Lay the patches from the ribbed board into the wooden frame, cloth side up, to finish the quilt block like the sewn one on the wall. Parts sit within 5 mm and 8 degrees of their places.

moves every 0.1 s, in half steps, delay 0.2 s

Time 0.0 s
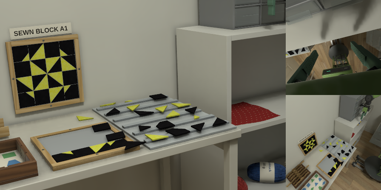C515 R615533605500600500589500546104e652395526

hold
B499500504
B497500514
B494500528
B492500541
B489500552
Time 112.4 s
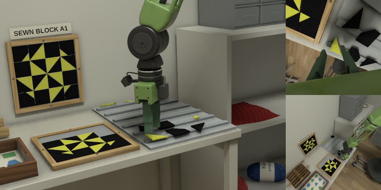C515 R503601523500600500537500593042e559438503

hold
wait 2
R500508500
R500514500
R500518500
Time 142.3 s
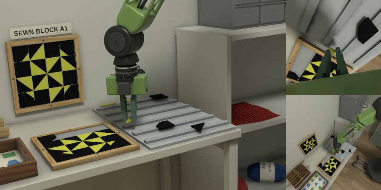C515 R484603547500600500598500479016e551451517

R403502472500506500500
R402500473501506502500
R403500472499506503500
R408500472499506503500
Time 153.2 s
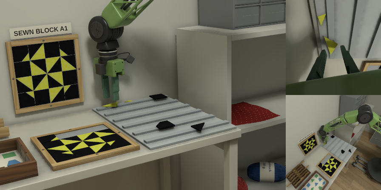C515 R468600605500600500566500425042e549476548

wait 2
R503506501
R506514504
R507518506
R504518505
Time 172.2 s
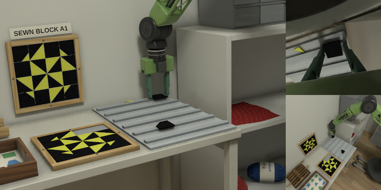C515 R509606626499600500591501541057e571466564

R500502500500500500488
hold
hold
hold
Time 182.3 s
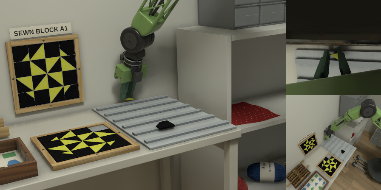C515 R479606624477594526574500567022e560468554

R468494464
R452500449503500501500
R440500437
R433500427
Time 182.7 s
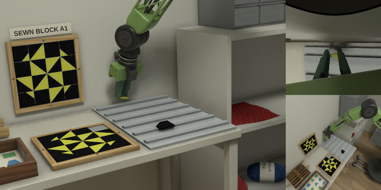C515 R475603619477594526574500567022e558467550

R433500425501500502500
R431500426
R433500427501500502500
R442502436
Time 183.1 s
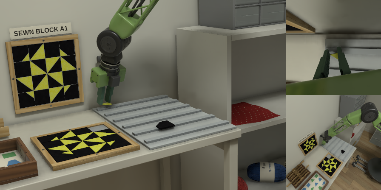C515 R459603602476593528575500567022e550468540

R452504449503500501500
R469510466
R482514480
R492512493
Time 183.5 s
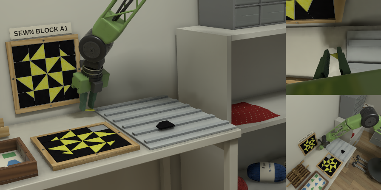C515 R447604589475592529575499567022e542471531

R497512497
R500510500
R501506502
R501502502
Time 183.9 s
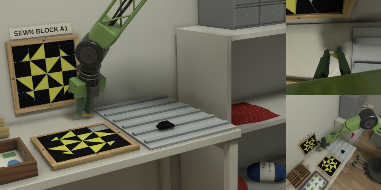C515 R445607587475592529575499567022e540473529

hold
R500500500
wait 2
R500504500
R500508500
R500510500
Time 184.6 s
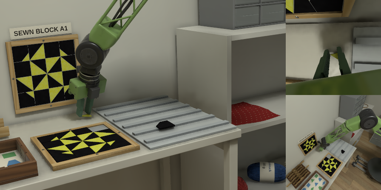C515 R445608587475592529575499567022e540474530

R500508500
R500506500
R500504500
hold
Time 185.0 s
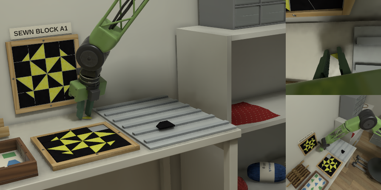C515 R445609587475592529575499567022e539475530

hold
R500500500500500500510
R500500500500500500504
hold
R502496499
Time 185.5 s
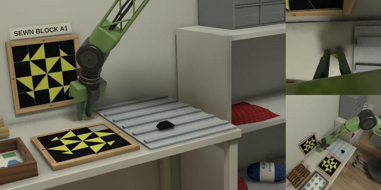C515 R445610587475592529575499567023e539475530

R503490497
R504484494
R504482494
R505486496
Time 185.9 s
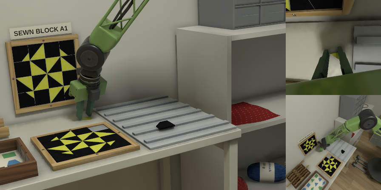C515 R446609587475592529575499567026e539474530

R504492498
hold
hold
R500500500
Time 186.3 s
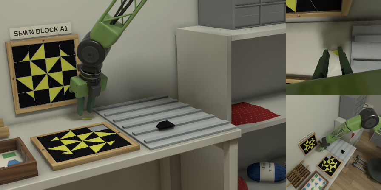C515 R447606586475592529575499567026e541472529

hold
R500500500499500498505
R500500500496500495500
R502498499490500492500
R505498496478502481500
R506498493467502471500
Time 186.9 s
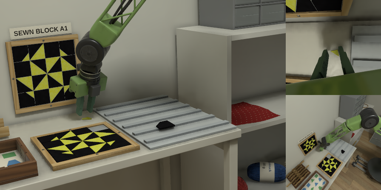C515 R447606586477593528575499567032e540472529

R505500491465500472500
R505500491472500478500
R502498495483500488500
R500502500493500494500
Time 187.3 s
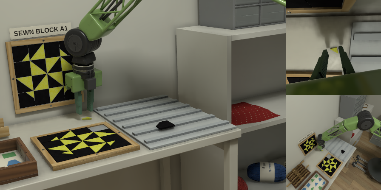C515 R448605585494600508575500566031e538480534

hold
R500500500
hold
hold
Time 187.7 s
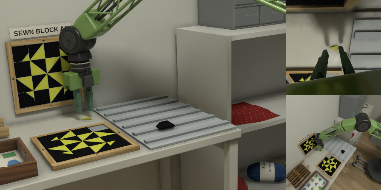C515 R448605584500600500575500566031e536485536

hold
R500508500
R500514500
R498518501500502500500
R499518503
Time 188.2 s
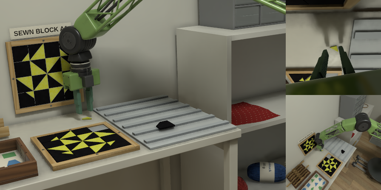C515 R448606584500600500575500566031e536485536

R501518502
R500514500
R500508500
R500504500
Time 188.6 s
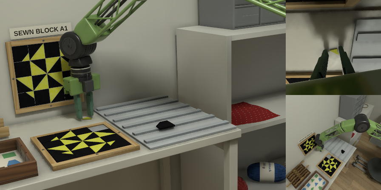C515 R448609584500600500576500565031e535487537

hold
R500500500500500500488
hold
hold
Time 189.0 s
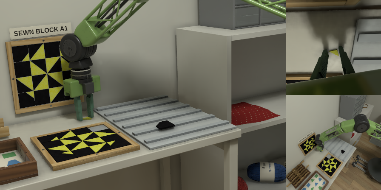C515 R448611584500600500576500565031e535488537

hold
hold
R500500500500500500495
hold
hold
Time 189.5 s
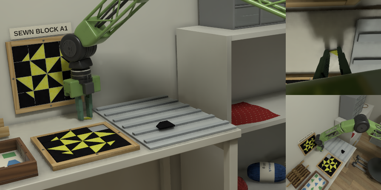C515 R448611584500600500576500565023e535488537

R500494500
R499486498
R501484493
R505488487
R510492473
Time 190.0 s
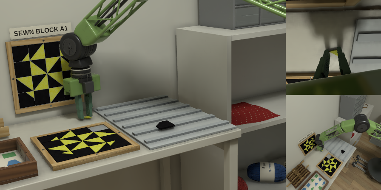C515 R448609584500600500576500565023e535487537

R511496462
R509500463
R506504471
R504504485
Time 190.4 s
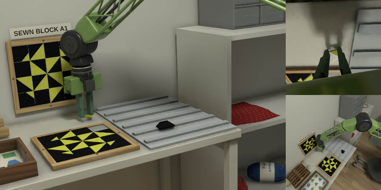C515 R450608579500600500576500565023e536482534

R502504495
R500504500
hold
hold
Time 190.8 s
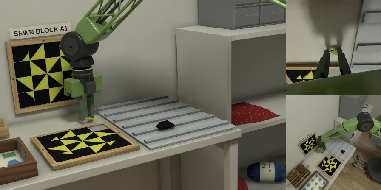C515 R451608575500600500576500565023e536480532

hold
R500504500
R500508500
R500510500
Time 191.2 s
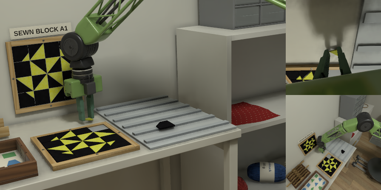C515 R451609575500600500576500565023e536481532

R500508500
R500506500
hold
hold
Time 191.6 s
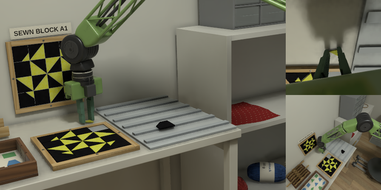C515 R451610575500600500576500565023e536482532

R500500500
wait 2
R500500500500500500510
R500500500500500500503
R500496500
R500492500
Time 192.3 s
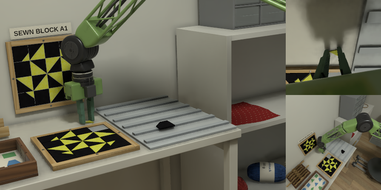C515 R451611575500600500576500565026e536482532

R500486500
R500482500
R500482500
R500488500
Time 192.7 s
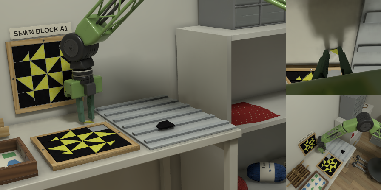C515 R451609575500600500576500565026e536481532

hold
R500498500
hold
hold
hold
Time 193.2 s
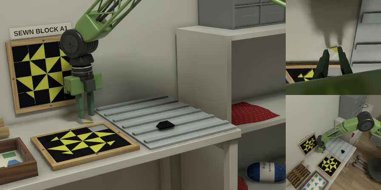C515 R451606575500600500576500565026e537480531

R500506500500502500505
R500512500
R498514501500504500500
R500514500
R500514500500502500500
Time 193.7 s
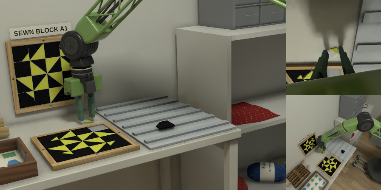C515 R451608575500600500576500564031e537480531

R500512500
R500506500
R500502500
R500502500
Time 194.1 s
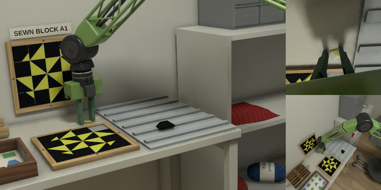C515 R451611575500600500577500563031e536482532

R500502500500500500488
hold
hold
hold
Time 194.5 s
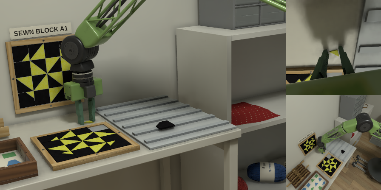C515 R451611575500600500577500563028e536482532

hold
R500500500500500500495
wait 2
R500486500
R500472500
R500468500500498500500
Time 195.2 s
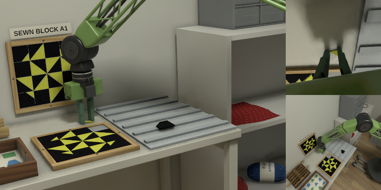C515 R451611575500600500577500563023e536482532

R502474499500496500500
R501482497500490500500
R502488495500484500500
R502498490500476500500
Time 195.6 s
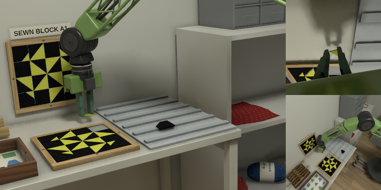C515 R451604575500600500576500565023e537479531

R504500489500468500500
R505500487500464500500
R505500487500464500500
R505500487500464500500
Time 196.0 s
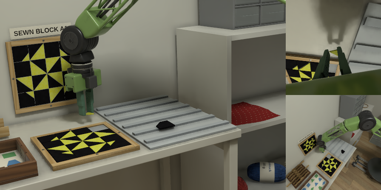C515 R451604573500600500564500577023e538477530

R505500487500462500500
R505500487500462500500
R505500487500464500500
R505500487500464500500
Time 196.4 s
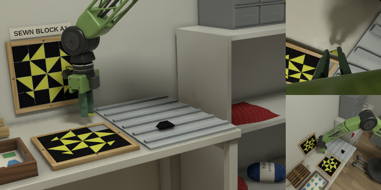C515 R452604570500600500536500593023e538475528

R505500487500462500500
R505498487500462500500
R505500487500464500500
R505500487500464500500
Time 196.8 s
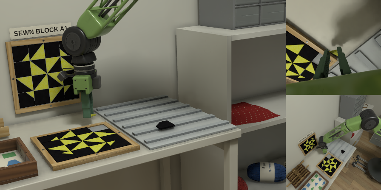C515 R453604567500600500511500599023e539473527

R506500489500462500500
R506500489500462500500
R505500487500464500500
R505502487500464500500
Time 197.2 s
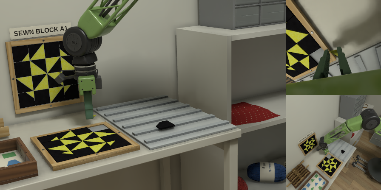C515 R455604564500600500479500598023e539471525

R505500487500464500500
R506498489500464500500
R505500487500462500500
R505500487500462500500
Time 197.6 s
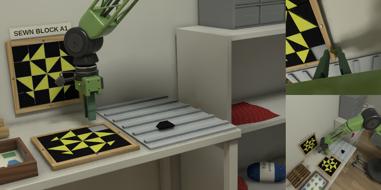C515 R456604561500600500452500588023e539470524

R505500487500464500500
R505498487500464500500
R505500487502462499500
R505500487502462499500
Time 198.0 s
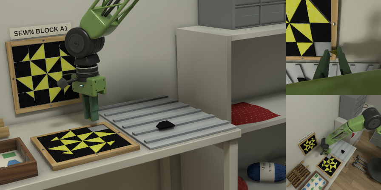C515 R457604558500600500429500571023e540468522

R505500487500464500500
R505500487500464500500
R505500487500464500500
R505502487500464500500
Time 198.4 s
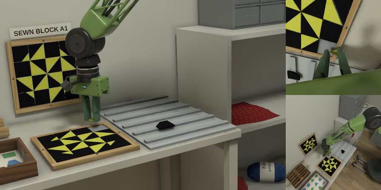C515 R458604555500600500412500548023e540467520

R506500489500462500500
R506500489500462500500
R505500487500464500500
R505500487500464500500
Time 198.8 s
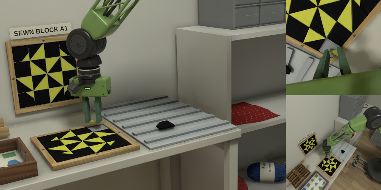C515 R459604552500600500402500520023e540465518

R505498487500462500500
R505498487500462500500
R505500487500464500500
R505500487500464500500
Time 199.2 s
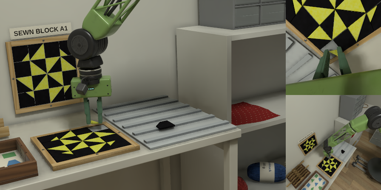C515 R460604550500600500400500492023e541464517

R505500487500466500500
R504502489500470500500
R505502491500476500500
R504502494500484500500
